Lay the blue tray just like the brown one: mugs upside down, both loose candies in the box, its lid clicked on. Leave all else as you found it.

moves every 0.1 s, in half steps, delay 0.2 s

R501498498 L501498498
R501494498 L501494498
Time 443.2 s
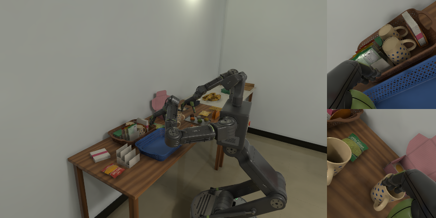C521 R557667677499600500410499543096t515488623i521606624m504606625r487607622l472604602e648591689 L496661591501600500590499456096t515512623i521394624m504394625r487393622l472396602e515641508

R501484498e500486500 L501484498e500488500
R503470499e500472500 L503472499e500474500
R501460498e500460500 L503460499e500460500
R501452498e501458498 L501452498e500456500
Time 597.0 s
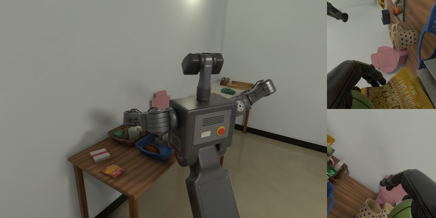C521 R563649616456582536436443552096t515490624i524603625m507603626r490541566l479539560e656582557 L510658595432548556443514419058t515490624i524417625m507415626r490460565l479461559e455623528

hold
L497498497
hold
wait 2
L501510513508498512500
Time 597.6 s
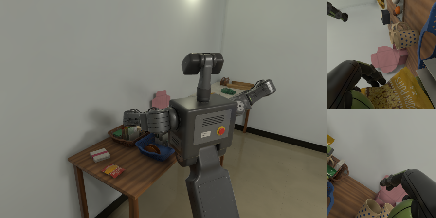C521 R563649616456582536436443552096t515490624i524603625m507603626r490541566l479539560e656582557 L509658595432548556443514419058t515490624i524417625m507415626r490460565l479461559e455623528

L500526530519498523500e536508517
L502540538523498529500
L501548535520498526500
L500548520510500513500
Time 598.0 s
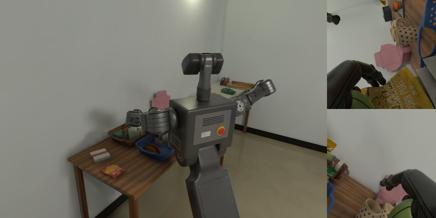C521 R563649616456582536436443552096t515490624i524603625m507603626r490541566l479539560e656582557 L509662600426532559442515420058t515490624i524417625m507415626r490460565l479461559e461625531

L496542505500502500500
L494540498495502491500
L494538500495502491500
L498536499495502491500e503510497
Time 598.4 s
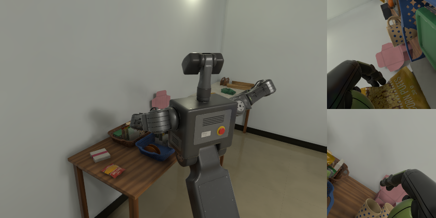C521 R563649616456582536436443552096t515490624i524603625m507603626r490541566l479539560e656581557 L509672603425528560442515420058t515490624i524417625m507415626r490460565l479461559e464630530

L498532499496502494500
L498526499498502495500
L496524498497500497500
L495518496
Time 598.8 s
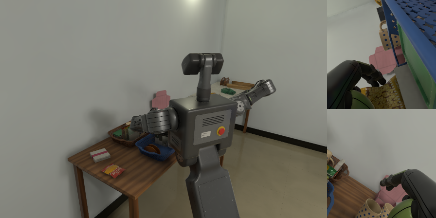C521 R563649616456582536436443552096t515490624i524603625m507603626r490541566l479539560e656582557 L509680604427533560441515421058t515490624i524417625m507415626r490460565l479461559e465633529

L497510492
L495504491
L494500489
L495498491
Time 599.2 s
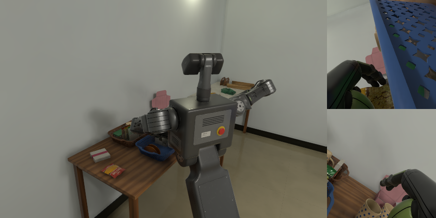C521 R563649616456582536436443552096t515490624i524603625m507603626r490541566l479539560e656582557 L508683603427534559442515420058t515490624i524417625m507415626r490460565l479461559e465634528

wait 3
Lt500501501i500500501m500499500
Lt500508501i500492501m500493500
Lt500516500i500484500m500485500r500500501l500500501
Lt500517499i500483499m500483500
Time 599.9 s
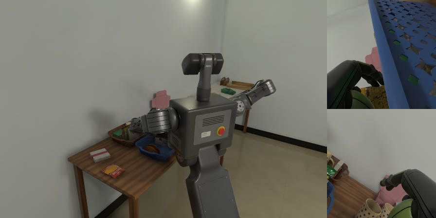C521 R563649616456582536436443552096t515490624i524603625m507603626r490541566l479539560e656582557 L507683602427534559442515420060t515491625i524416626m507415626r490460565l479461559e464634528

hold
Li500495499
hold
hold
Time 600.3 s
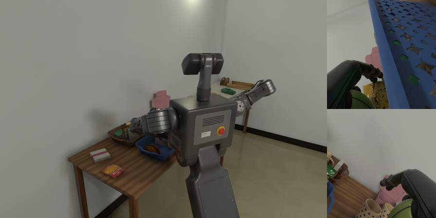C521 R563649615456582536436443552096t515490624i524603625m507603626r490541566l479539560e656582557 L508683602427534559442515420096t515509624i524398625m507397626r490460566l479461559e464634528

hold
hold
L509486489
L519476480
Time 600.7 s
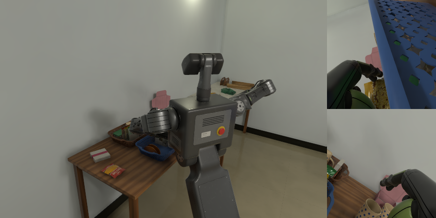C521 R563649616456582536436443552096t515490624i524603625m507603626r490541566l479539560e656582557 L508683602427534559442515420096t515509624i524397625m507397626r490460566l479461559e464634528

L525470476
L525466476e507488509
L525452476e505480513
L523434475499500497500t500503499i500497499m500497500e499476513
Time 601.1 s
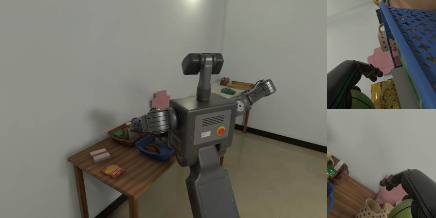C521 R563649615456582536436443552096t515490624i524603625m507603626r490541566l479539560e656582557 L512679599428535560441515420096t515509624i524397625m507397626r490460566l479461559e465633529

L511422468496500494500e484470508
L493416460492500488500e463462500
L463422448483502478500
L438432442476502469500
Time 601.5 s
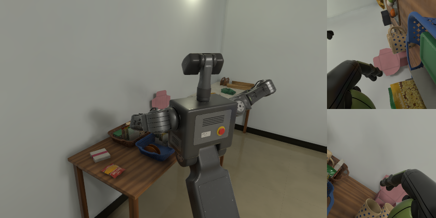C521 R563649616456582536436443552096t515490624i524603625m507603626r490541566l479539560e656582557 L516667594428537559442515420096t515511623i524395624m507394626r490460566l479461559e464629530

L419446438471502464500
L413458438471502464500e391462418
L409470436473500465500e395458403
L409478438474500468500
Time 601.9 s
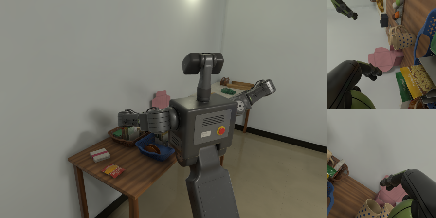C521 R563649615456582536436443552096t515490624i524603625m507603626r490541566l479539560e656582557 L505653582439560552443513419096t514512623i524394624m507394626r490460566l479461559e445621521

L408486440476502469500
L408494440478502469500
L406500439477500471500
L405506441477500473500
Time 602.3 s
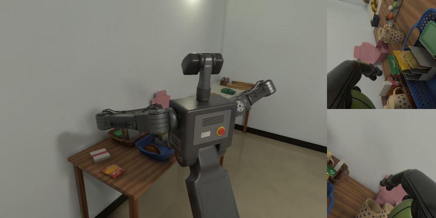C521 R563649615456582536436443552096t515490624i524603625m507603626r490541566l479539560e656582557 L486650569458582539445511417096t514512623i524394624m507394626r490460566l479461559e423613497

L406512444477502471500
L406518444477502471500
L408522445479500472500
L409526447477500471500
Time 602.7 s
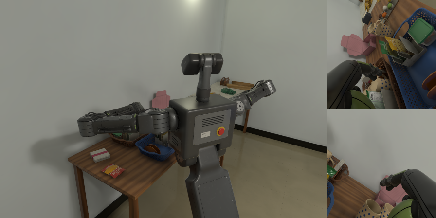C521 R563649615456582536436443552096t515490624i524603625m507603626r490541566l479539560e656582557 L464652555479595523447509416096t514512623i524394624m507394626r490460566l479461559e415604460

L409532447477502471500
L411536448477502471500
L413540449477502471500
L416544452478502469500
